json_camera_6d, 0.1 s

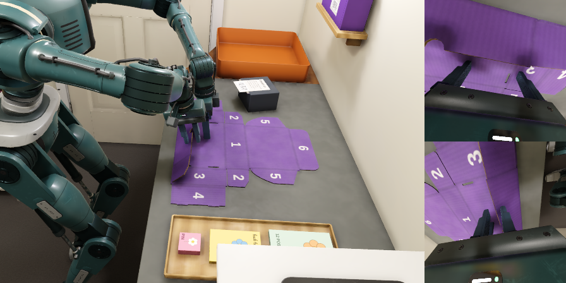R -59 -10 1117, 17 73 66, -99 11 13, 24. L -15 -53 1247, 8 79 61, 3 -61 79, 100. Base. Camera 738, 7 -79 -61
{"right": {"position": [-0.059, -0.010, 1.117], "rotation": [-0.027, 0.670, -0.742, -0.985, 0.107, 0.132], "gripper": 0.024}, "left": {"position": [-0.015, -0.053, 1.247], "rotation": [-0.997, 0.045, 0.067, 0.025, -0.611, 0.792], "gripper": 0.100}, "base": [0.000, 0.000, 0.000]}

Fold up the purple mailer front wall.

{"right": {"position": [-0.051, 0.009, 1.130], "rotation": [-0.027, 0.669, -0.742, -0.986, 0.104, 0.130], "gripper": 0.024}, "left": {"position": [-0.018, -0.043, 1.256], "rotation": [-0.997, 0.035, 0.071, 0.036, -0.604, 0.796], "gripper": 0.100}, "base": [0.000, 0.000, 0.000]}
